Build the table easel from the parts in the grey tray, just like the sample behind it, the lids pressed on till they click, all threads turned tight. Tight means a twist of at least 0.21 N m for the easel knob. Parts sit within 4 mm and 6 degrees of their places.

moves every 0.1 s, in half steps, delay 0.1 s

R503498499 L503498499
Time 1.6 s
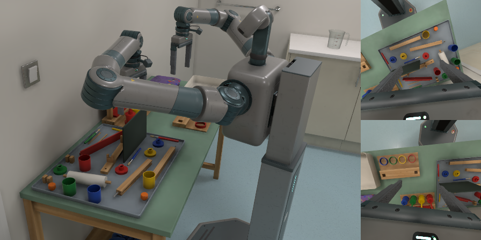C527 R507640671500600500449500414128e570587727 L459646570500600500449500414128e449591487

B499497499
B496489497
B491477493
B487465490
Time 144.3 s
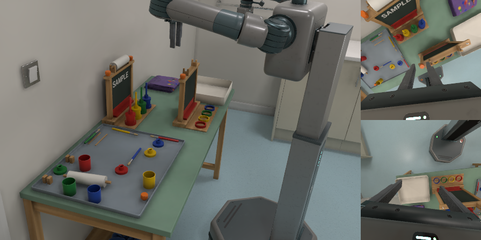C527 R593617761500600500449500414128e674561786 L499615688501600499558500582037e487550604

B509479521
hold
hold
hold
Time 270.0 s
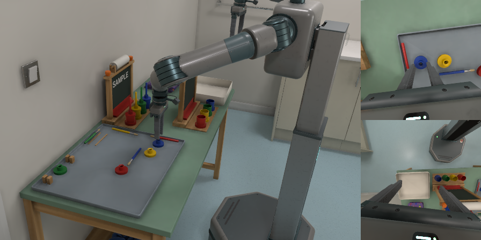C527 R587617766500600500454500411128e665561799 L485710624500600500473500404039e497599551

L502546501
L502526501
hold
hold
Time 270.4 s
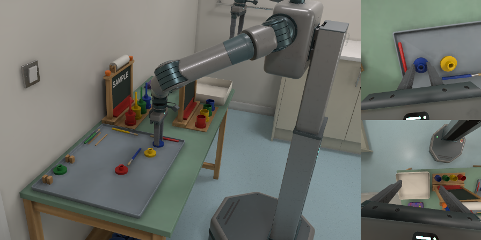C527 R587617766500600500454500411128e665561799 L485717624500600500473500404039e498604553

hold
L501498498500500500461
hold
hold
hold
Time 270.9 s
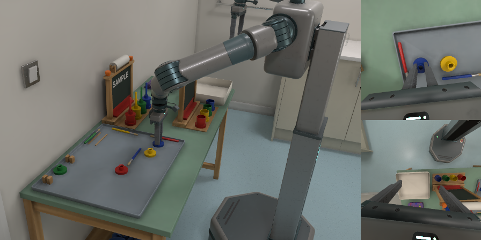C527 R587617766500600500454500411128e665561799 L485717624500600500473500404023e498604553

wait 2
L501482498
L504464499e493474495
L513438505e492466493
L529424515500502500500e491464497
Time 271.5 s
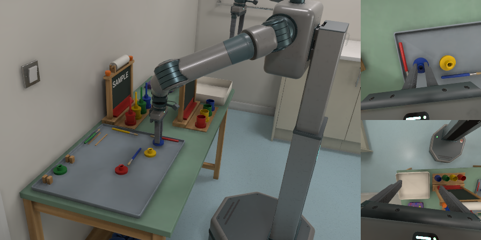C527 R587617766500600500454500411128e665561799 L485714624500600500473500404023e497603552

L565434532500504500500e491478507
L597452550500506500500
L627472565500508500500
L640480578500510500500
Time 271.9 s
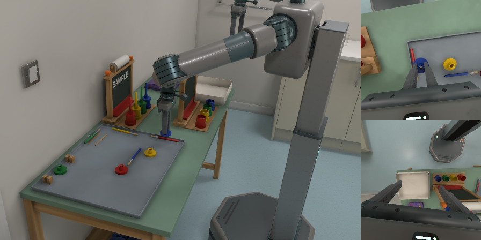C527 R587617766500600501454500411128e665561799 L496704630499600501471500404023e496599553

L640482589501510498500e487534600
L634482600501510498500
L618482615501510498500
L602482629500512500500
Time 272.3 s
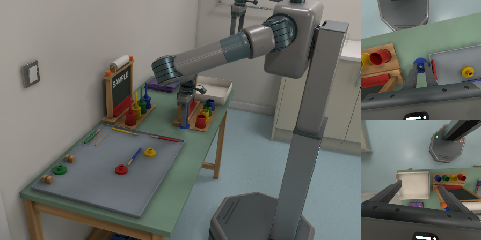C527 R587617766500600500454500411128e665561799 L518701646500600500465500406023e494604567

L585482641500512500500e508526667
L573482650500510500500e515516669
L568480652501510498500e524508668
L566480654503510499500e535508662
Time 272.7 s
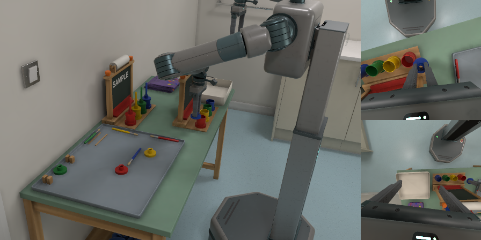C527 R587617766500600500454500411128e665561799 L532698671500600500459500409023e494609594

L564480653502510501500e545506657
L564480653502510501500e557504655
L564480653502510501500e565500649
L564480651502510501500e573496644
